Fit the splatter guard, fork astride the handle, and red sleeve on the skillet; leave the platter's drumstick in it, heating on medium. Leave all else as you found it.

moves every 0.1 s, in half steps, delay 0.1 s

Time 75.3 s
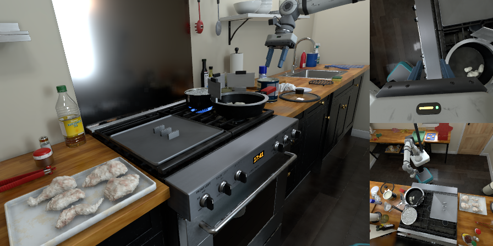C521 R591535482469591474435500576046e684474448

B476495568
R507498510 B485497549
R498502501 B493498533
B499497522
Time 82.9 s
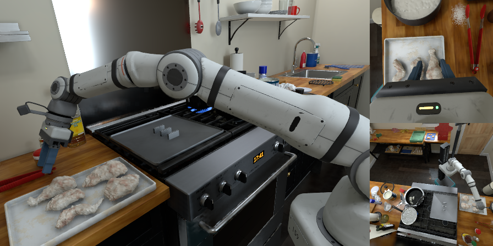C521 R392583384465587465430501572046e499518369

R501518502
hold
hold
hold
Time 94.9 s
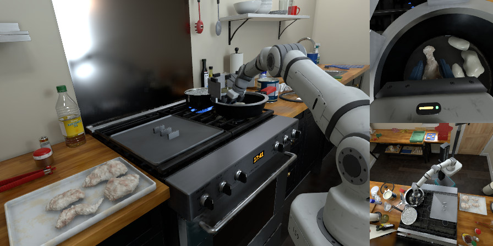C521 R551595537467588535571499570044e577521427

R517420484
R522398477498502501500
R533398472493510508500
R543418465484518514500
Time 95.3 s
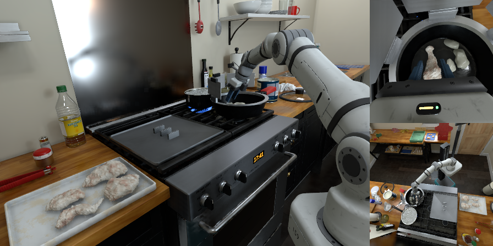C521 R555577534466588535572500569044e579512423

R555450462472528521500
R561476459465536529497
R564490458462542533500
R565494455461544535500
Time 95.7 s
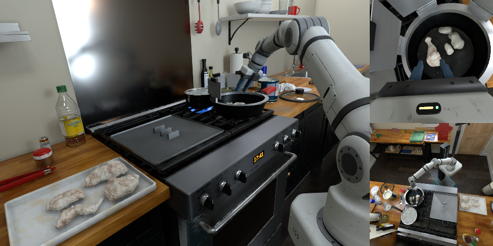C521 R565568526460588526582522552043e586504419

R567494454461546535497
R568492456461546535500
R566492457459544536500
R564494458459544536500
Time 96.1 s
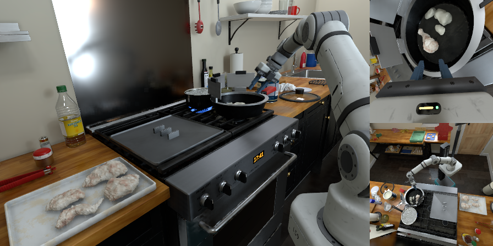C521 R581566516443580518582557507038e597502416

R565498460461544535500
R565504460462544537500
R566516461463542539500
R565530464463542539500
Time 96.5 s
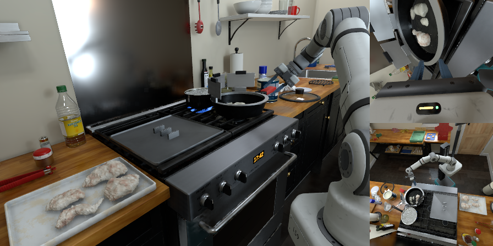C521 R593566508430569517563571469038e608501413

R562540463463542539500
R562542463463542541500
R565544464464542542500
R568544465464542542500
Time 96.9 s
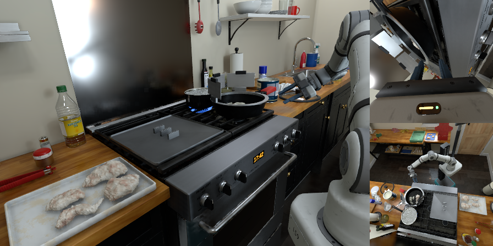C521 R609574499417550526520569431038e620503410

R568544465467542543500
R566544466468540545500
R565550469470540546500
R562560472470540546500
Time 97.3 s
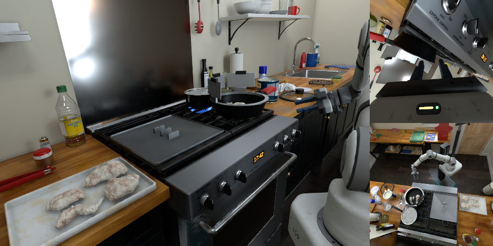C521 R623584492414530542476549416038e632508407

R549578478472536545500
R536596488476534544500
R524612496481532540500
R517614499483530536500
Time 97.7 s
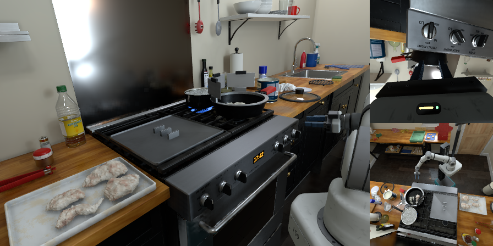C521 R633602488421512560442519421038e642520407

R511590500487522530500
R506558499493514519500
R504526498497508508500
R500508500
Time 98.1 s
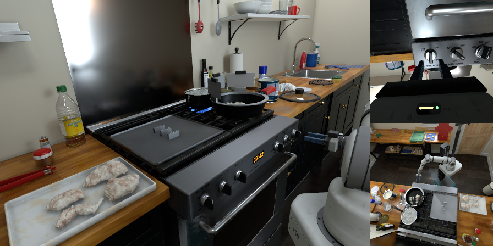C521 R636618488429503570430501429038e646537409

hold
hold
hold
hold
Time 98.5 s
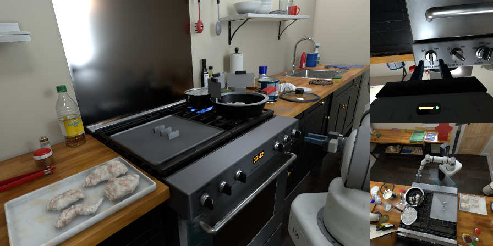C521 R636619488430503571429500430038e647538409

hold
hold
hold
hold
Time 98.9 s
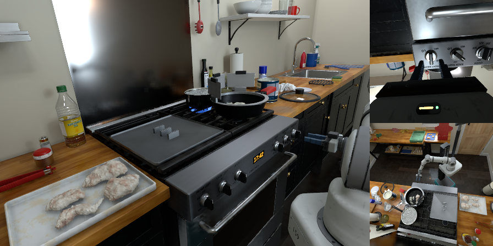C521 R636619488430503571429500430038e647538409

hold
hold
hold
hold
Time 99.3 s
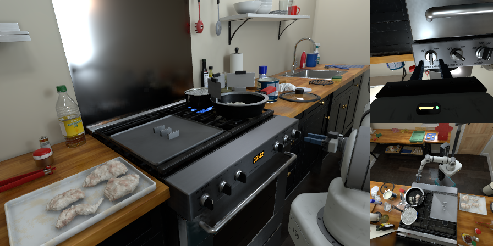C521 R636619488430503571429500430038e647538409

hold
hold
hold
hold
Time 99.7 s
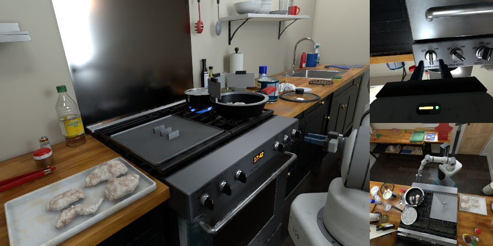C521 R636619488430503571429500430038e647538409

hold
hold
hold
hold
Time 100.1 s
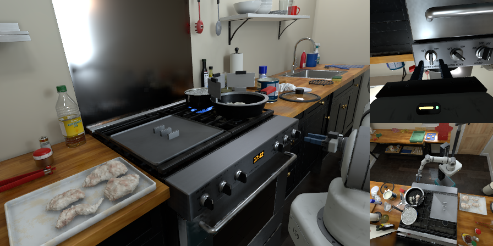C521 R636619488430503571429500430038e647538409

R494498507501502502495
R487498515
R479498522502504504500
R475498527503504503495
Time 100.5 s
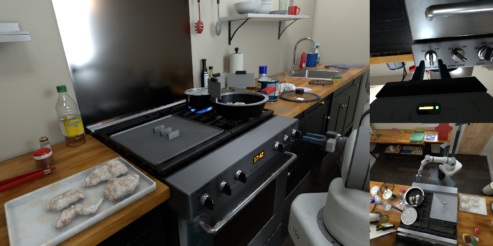C521 R634619490430502572428500430033e646538410

R476498524
R479498522501502502500
R487498515
R491500509
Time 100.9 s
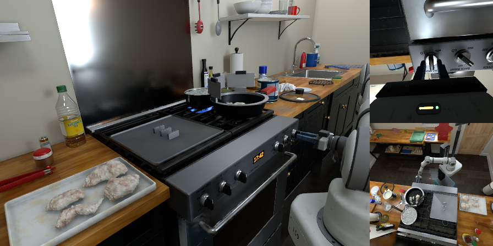C521 R629618495432500573427500432028e642539413

R495500504
R499500503499500498497
hold
R500498500500500500500
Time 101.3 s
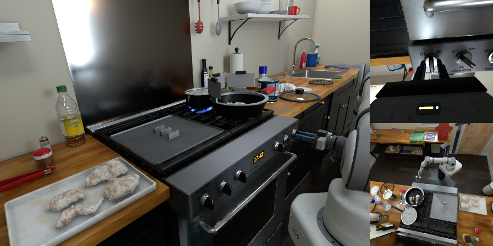C521 R628618496432501573427500432028e641539414

R500500500501500502495
R500500500
R500500500500500500495
hold
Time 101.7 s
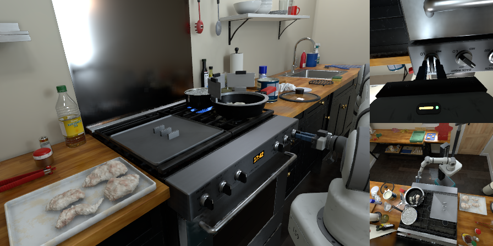C521 R628619496432500573427499432020e641539414

R500500500500500500495
hold
R501500502500500500497
hold
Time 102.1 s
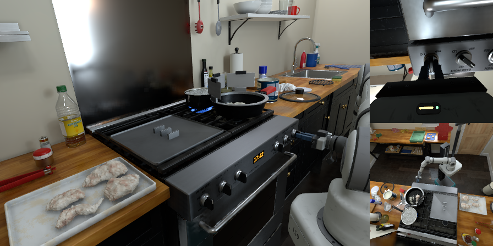C521 R628618496432500573427499432012e641539414

R501500502500500500497
R501500502500500500504
hold
hold
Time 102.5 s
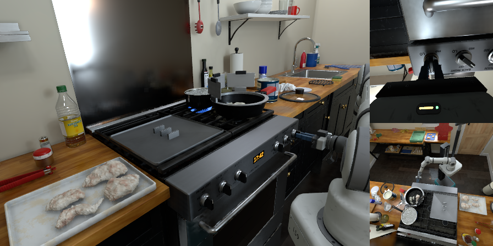C521 R628618496432500573427499432012e641539414

hold
hold
hold
hold
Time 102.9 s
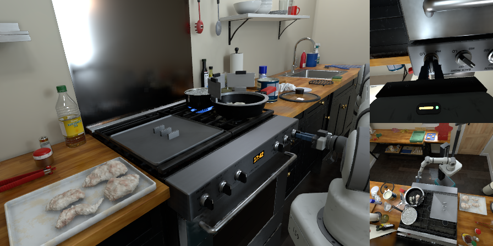C521 R628618496432500573427499432012e641539414

hold
R501500502513502485500
R501500502529502467500
R501500502546500451500
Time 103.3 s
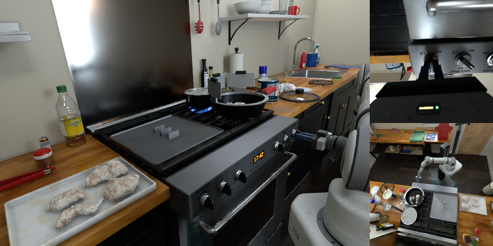C521 R628618496432500573427509432012e641539414

R501500502557500437500
R501500502564502432500
R501500502565502429500
R501500502565502429500
